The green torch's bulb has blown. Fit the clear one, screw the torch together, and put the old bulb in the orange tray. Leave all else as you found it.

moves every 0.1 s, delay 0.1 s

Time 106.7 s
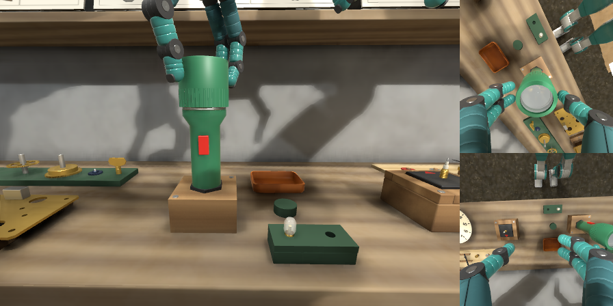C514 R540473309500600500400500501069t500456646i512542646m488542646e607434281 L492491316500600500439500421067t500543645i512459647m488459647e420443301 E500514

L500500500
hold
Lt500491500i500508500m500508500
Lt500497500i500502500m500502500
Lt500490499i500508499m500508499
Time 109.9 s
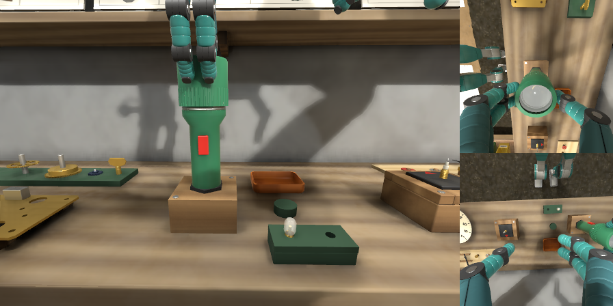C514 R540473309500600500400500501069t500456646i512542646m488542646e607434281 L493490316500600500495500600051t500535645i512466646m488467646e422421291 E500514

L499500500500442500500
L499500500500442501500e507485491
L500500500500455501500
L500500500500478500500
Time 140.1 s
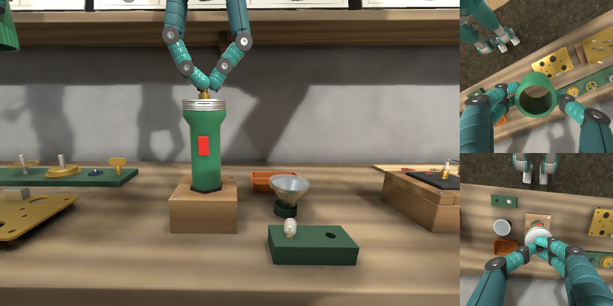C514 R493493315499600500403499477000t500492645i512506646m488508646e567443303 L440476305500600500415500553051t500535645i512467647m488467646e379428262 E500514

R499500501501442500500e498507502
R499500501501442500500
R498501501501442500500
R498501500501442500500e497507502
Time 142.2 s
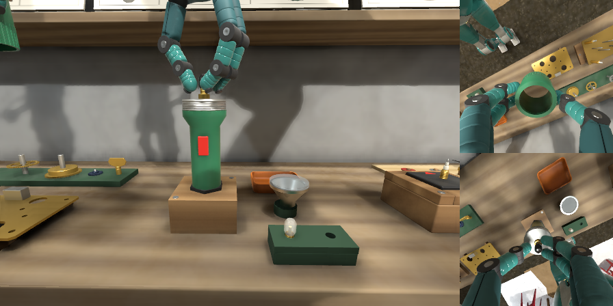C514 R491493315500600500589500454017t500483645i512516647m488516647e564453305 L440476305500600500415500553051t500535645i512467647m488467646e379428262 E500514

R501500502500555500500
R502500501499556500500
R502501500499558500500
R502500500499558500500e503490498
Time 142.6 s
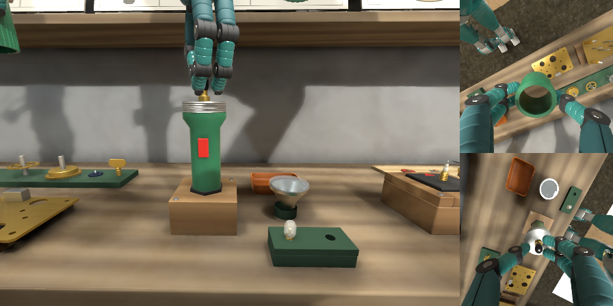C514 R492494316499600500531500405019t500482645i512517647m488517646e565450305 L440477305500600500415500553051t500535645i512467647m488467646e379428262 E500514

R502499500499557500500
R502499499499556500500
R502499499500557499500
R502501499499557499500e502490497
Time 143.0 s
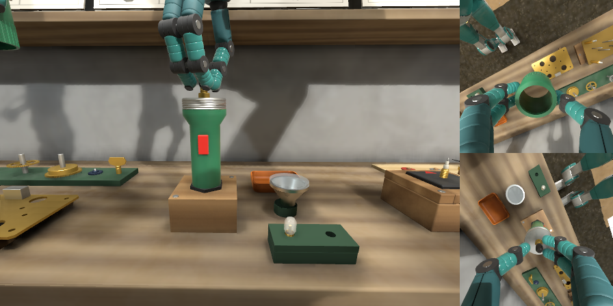C514 R493493316499600500447500415019t500482645i512517647m488517646e566446304 L440476305500600500415500553051t500535645i512467647m488467646e379428262 E500514

R501500498499557500500
R501499498500557500500
R500500498500557500500
R500500498499557500500e501488496
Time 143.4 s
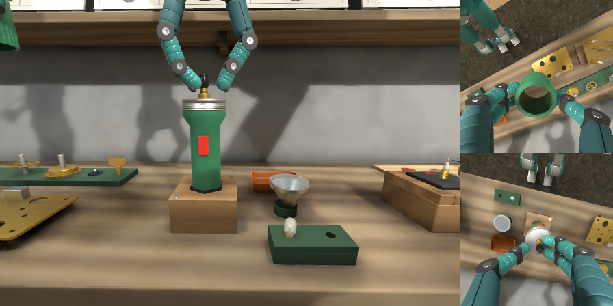C514 R493493315500600500401500486019t500482645i512517647m488517646e567443303 L440476305500600500415500553051t500535645i512467647m488467646e379428262 E500514

R499500498499557500500
R499499498500557500500 Lt500477493i500518496m500517497
R498500498499557500500
R498500499499557500500e499489496
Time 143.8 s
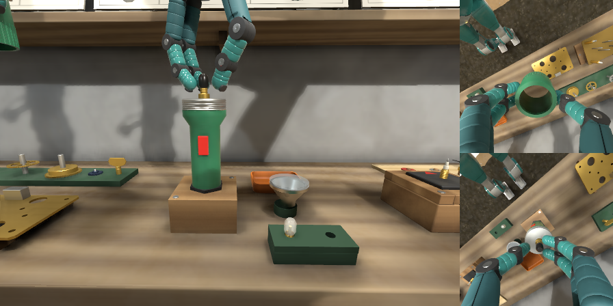C514 R493493314500600500425500567019t500482645i512517647m488517646e567438301 L440476305500600500415500553051t500535645i512467646m488467646e379428262 E500514

R498500500500557500500
R498499500500557500500
R498500500499557501500e498488495
R498500500499557500500
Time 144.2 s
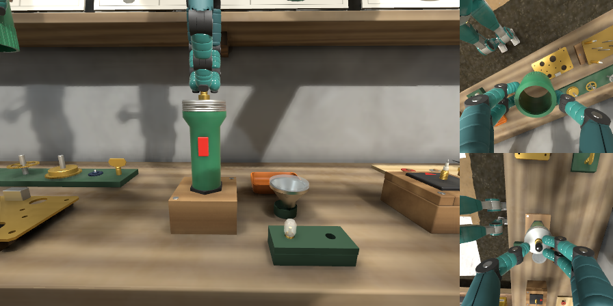C514 R492493314500600500503500600019t500482645i512517647m488517646e566434300 L440476305500600500415500553051t500534645i512466647m488467647e379428262 E500514

R498500501499558500500
R498500501500554500500e496488494
R499500501500533500500
hold
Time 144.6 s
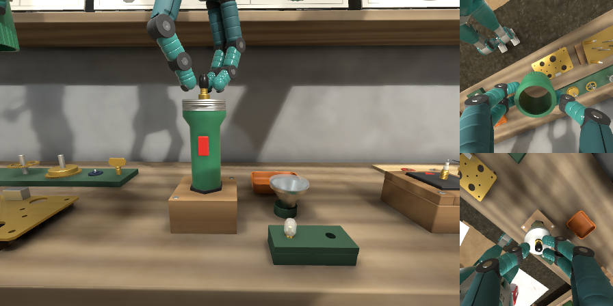C514 R491493314500600500570500571019t500482645i512517647m488517646e564428297 L440476305500600500415500553051t500534645i512466647m488467647e379428262 E500514

hold
R500500500500500500500
hold
Rt500504500i500496500m500496500
Rt500505500i500495500m500495500
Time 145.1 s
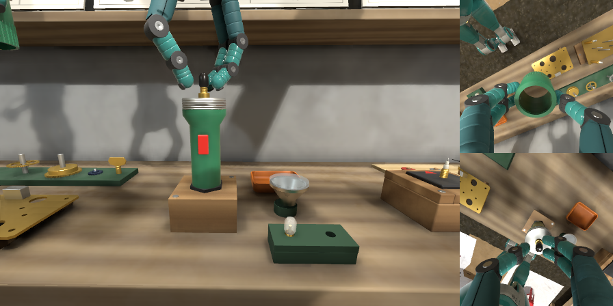C514 R491493314500600500583500556019t500482645i512517647m488517646e564427297 L440476305500600500415500553051t500534645i512466647m488467647e379428262 E500514

Rt500505500i500495500
Rt500505500i500495500m500495500
Rt500505500i500495500m500495500
Rt500505500i500495500m500495500
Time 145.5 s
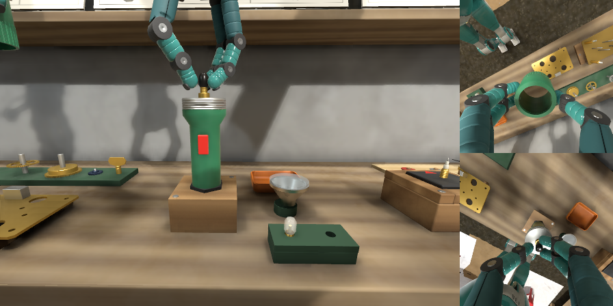C514 R491493314500600500583500556008t500487645i512512647m488512647e564427297 L440476305500600500415500553051t500534645i512466647m488467647e379428262 E500514

Rt500505500i500494500m500495500
Rt500500499i500499500m500494500
Rt500502499i500497499m500498499
R500500500t500505497i500495497m500496497
Rt500509497i500493497m500495497
Rt500507498i500495498m500496498
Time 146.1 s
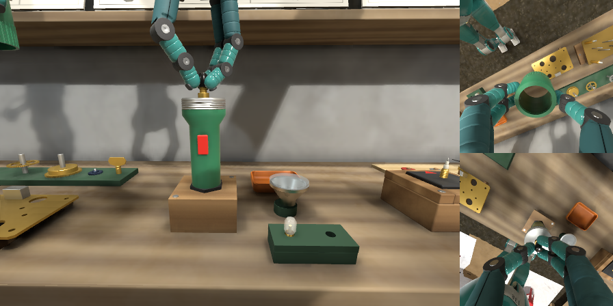C514 R491493314500600500583500556001t500490645i512509647m488508647e564427297 L440476305500600500415500553051t500534645i512466647m488467647e379428262 E500514

hold
Rt500506497i500496498
R500500500500496500500
R501500499501476500500m500495498
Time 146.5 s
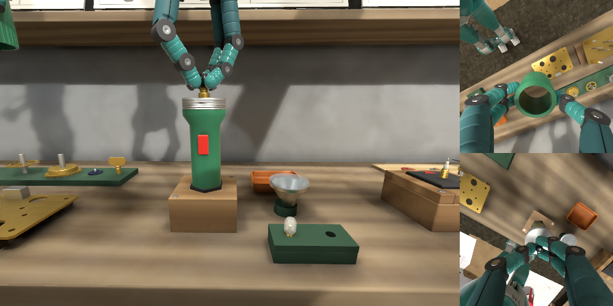C514 R491493314500600500582500557000t500492645i512507646m488508646e564427297 L440476305500600500415500553051t500534645i512466647m488467647e379428262 E500514

R502499499501454500500
R502499499500444500500t500506497i500495498e504511505
R502500499500442500500t500507497m500494498
R502500499501442500500t500508497i500494498e503510504
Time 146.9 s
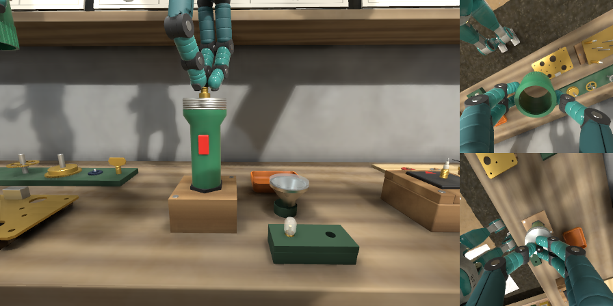C514 R492493314500600500528500596000t500492645i512507646m488508646e565431298 L440476305500600500415500553051t500534645i512466647m488467647e379428262 E500514

R503500500501442500500
R503500501501443500500
R502500502501443500500e501510504
R502500501500443500500
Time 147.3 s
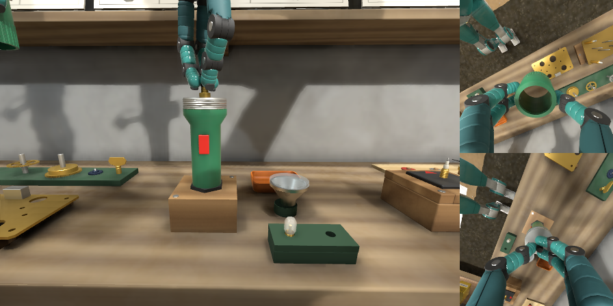C514 R493493314500600500444499583000t500492645i512506646m488508647e567437301 L440476305500600500415500553051t500534645i512466647m488467647e379428262 E500514

R501500501500442500500
R501500502501442500500e500509503
R501500503501442500500
R500500502501442500500
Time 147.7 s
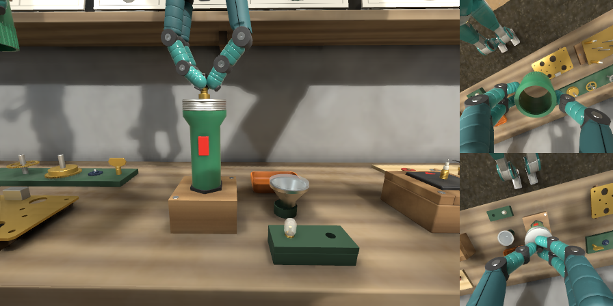C514 R493493315499600500400499509000t500492645i512506646m488508647e567441302 L440476305500600500415500553051t500534645i512466647m488467647e379428262 E500514

R499500502501443500500e499507502
R499500502501443500500
R499500501501442499500
R499501501500442499500e496507502
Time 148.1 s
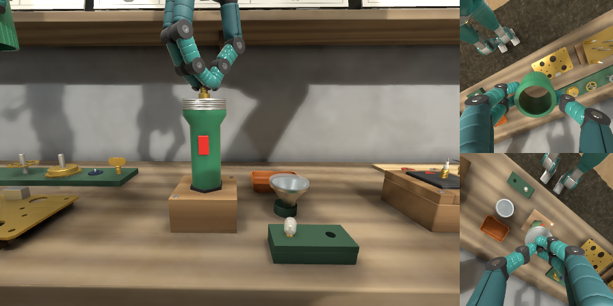C514 R493492316499600500429500430000t500493645i512506646m488508647e567445303 L440476305500600500415500553051t500534645i512466647m488467647e379428262 E500514

R498501501500442500500
R498500500501442500500
R498500500501442500500e497508502
R498501499500442500500
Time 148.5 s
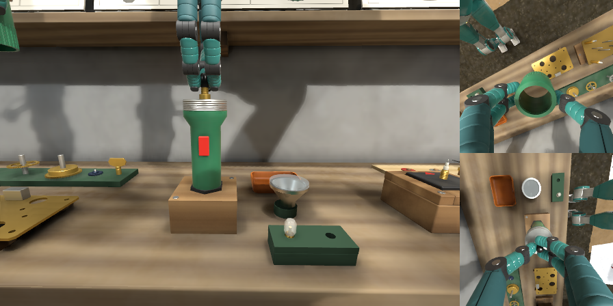C514 R492492316500600500509500400000t500492645i512506646m488508647e565449304 L440476305500600500415500553051t500534645i512466647m488467647e379428262 E500514

R498500499500442500500e499500500
R499500499501443500500e502492498
R499500498501446501500
R499497498500467500500
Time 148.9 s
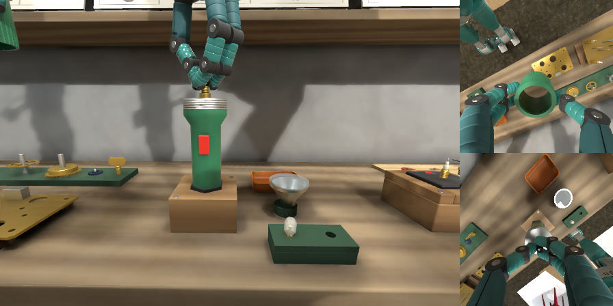C514 R491492316500600500582500443000t500492645i512506646m488508647e564449305 L440476305500600500415500553051t500534645i512466647m488467647e379428262 E500514

R500495500500489500500
hold
R500498500500500500500
hold
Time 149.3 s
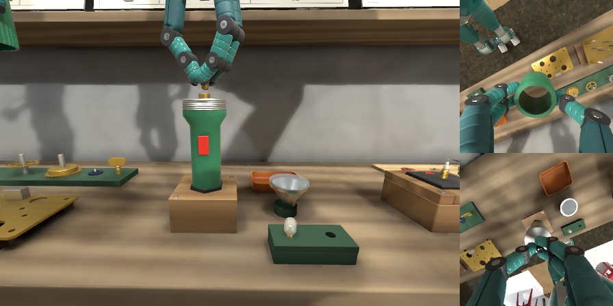C514 R491491315500600500592500460000t500493645i512506646m488508647e564449305 L440476305500600500415500553051t500534645i512466647m488467647e379428262 E500514

R500500500
R501500500500502500500
R507495501501509500500e508493498
R514490503503519500500e515489496
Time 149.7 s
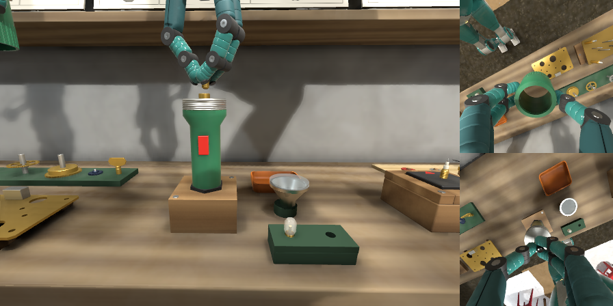C514 R492491315500600500590500457000t500493645i512506646m488508647e564449305 L440476305500600500415500553051t500534645i512466647m488467647e379428262 E500514

R524493506505532501500e524492495
R531499508506543502500e534495493
R535503508506547504500e535495491
R535502508506548505500e534494489
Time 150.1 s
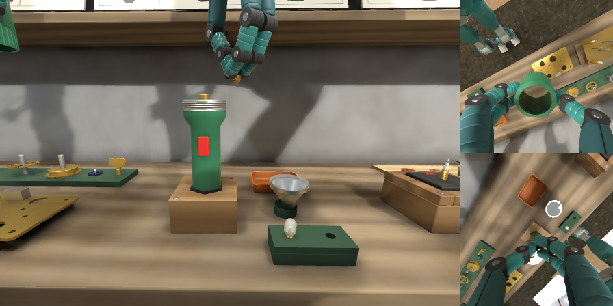C514 R501489318500600507564506423000t500493645i512506646m488508647e574446302 L440476305500600500415500553051t500534645i512466647m488467647e379428262 E500514

R533504509505548506500
R530506510505548507500
R526512511504548507500
R522518513503548508500
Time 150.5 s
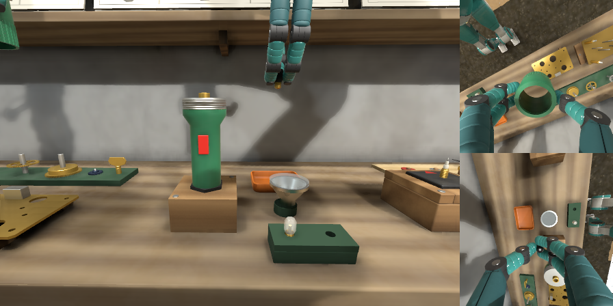C514 R517491323499598518486518403000t500493645i512506646m488508647e589444297 L440476305500600500415500553051t500534645i512466647m488467647e379428262 E500514

R515527515503548509500e515511496
R508534517502547510500e508512500
R503539519500547510500
R501542520500547510500
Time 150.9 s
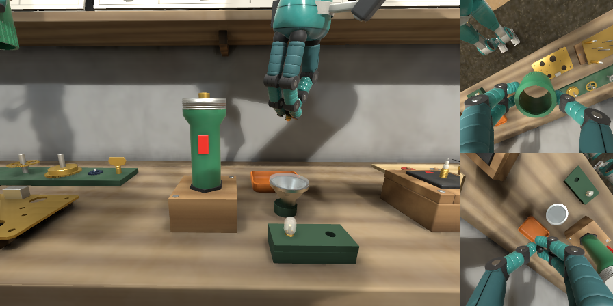C514 R522503330499598522423514437000t500493645i512506646m488508647e595449296 L440476305500600500415500553051t500534645i512466647m488467647e379428262 E500514

R500544519500545510500
R500540517500539509500
R500532512500524505500
R500523507501510502500
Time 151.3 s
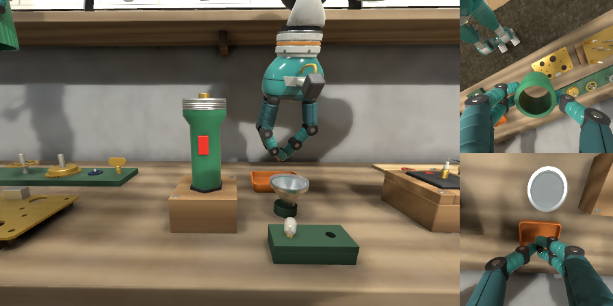C514 R522522337500598521400501494000t500493645i512506646m488508647e593460298 L440476305500600500415500553051t500534645i512466647m488467647e379428262 E500514

R500512502
R500504500
R501500500500500500500
hold
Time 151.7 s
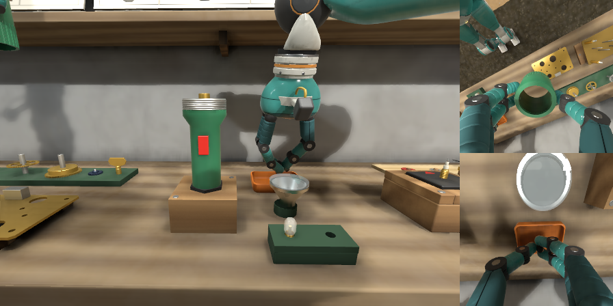C514 R522526338500598522400500499000t500493645i512506646m488508647e593463299 L440476305500600500415500553051t500534645i512466647m488467647e379428262 E500514

R500501500
R500506500
R500512500
R500514500
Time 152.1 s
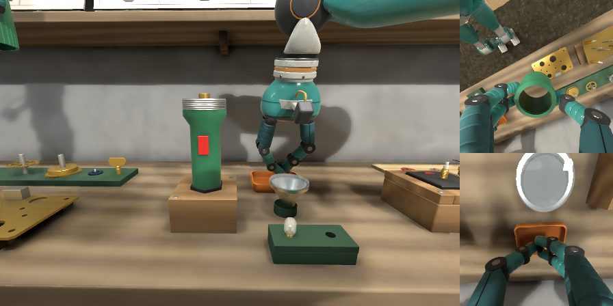C514 R522527338500598522400500499000t500493645i512506646m488508647e593464299 L440476305500600500415500553051t500534645i512466647m488467647e379428262 E500514

R500513500
R500507500
R500502500
hold
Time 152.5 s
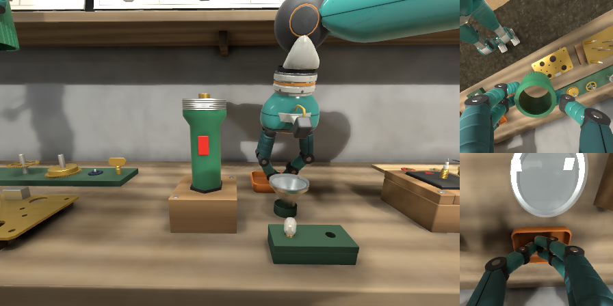C514 R522532339500598522400500499000t500493645i512505646m488508647e593467299 L440476305500600500415500553051t500534645i512466647m488467647e379428262 E500514

hold
Rt500497499i500503500m500495498
Rm500493497
Rt500497499
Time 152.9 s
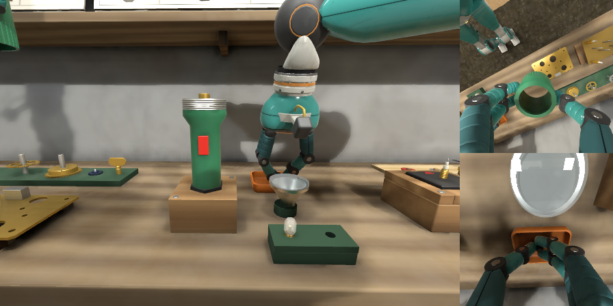C514 R522532339500598522400500499000t500491645i512506646m488508647e593467299 L440476305500600500415500553051t500534645i512466647m488467647e379428262 E500514

Rt500497499i500503500m500493497
Rt500496499
Ri500503500m500496498
Rt500496500i500503500m500499499
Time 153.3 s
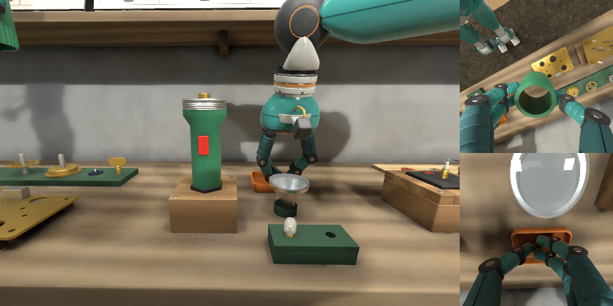C514 R523532338500598522400500499002t500486644i512509646m488501644e593467299 L440476305500600500415500553051t500534645i512466647m488467647e379428262 E500514

hold
Rt500494502i500504500m500503500
Ri500504500
Ri500505501m500502500
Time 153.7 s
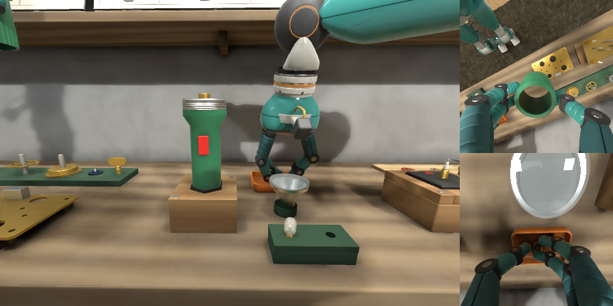C514 R523532338500598522400500499008t500482645i512512646m488501643e593467299 L440476305500600500415500553051t500534645i512466647m488467647e379428262 E500514

Ri500505501
Ri500505501
Rt500499500i500504500
Ri500504500
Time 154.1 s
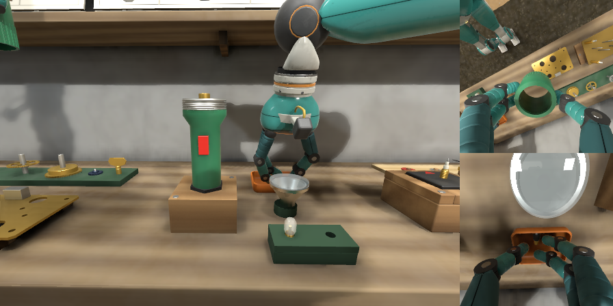C514 R522532338500598522400500499014t500479646i512517646m488503643e593467299 L440476305500600500415500553051t500534645i512466647m488467647e379428262 E500514

R500496499i500502500m500517504
R500487498e501490499
R499477497m500515503e501484499
R499471495
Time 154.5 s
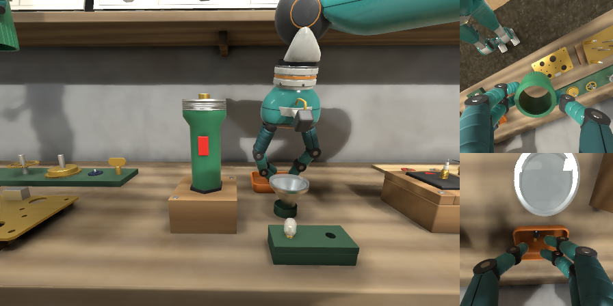C514 R522529338500598522400500499022t500479646i512520646m488516646e593465299 L440476305500600500415500553051t500534645i512466647m488467647e379428262 E500514

R499472488498500500500
R497477475496500500500 Lt500478495m500518496
R495487463494500500500
R493494457493500500500
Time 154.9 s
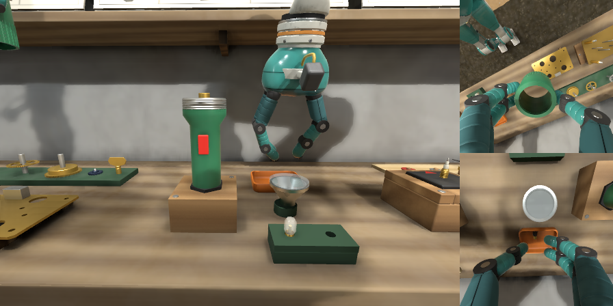C514 R521518329500598518400500499024t500479646i512520646m488520647e594459298 L440476305500600500415500553051t500534645i512466647m488467647e379428262 E500514

R493499455492500500500
R493501454492500500500e499497500
R493502455492500500500e497497501
R493504457492500500500
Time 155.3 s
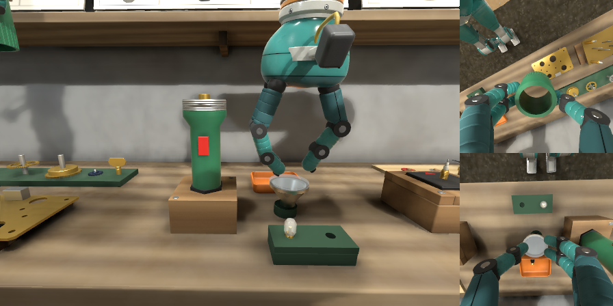C514 R519517309500600508400500499024t500479646i512520646m488520647e594458298 L440476305500600500415500553051t500534645i512467647m488467647e379428262 E500514

R494510465493500500500
R497515481
R499516493
R500509499
